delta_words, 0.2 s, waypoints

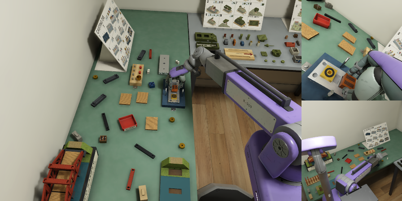R 144 919 910, -2 99 -10, -99 -1 11, 25, tips 15 25 122, 24 65 123, 6 66 122, -8 28 65, -17 31 57. Base. Camera 975, 1 75 66, 100 -2 0

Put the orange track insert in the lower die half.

R left 1 down 5 near 1 cw 1 close 15t501513496i499493498m500495498r500500499l501500501 B500500500
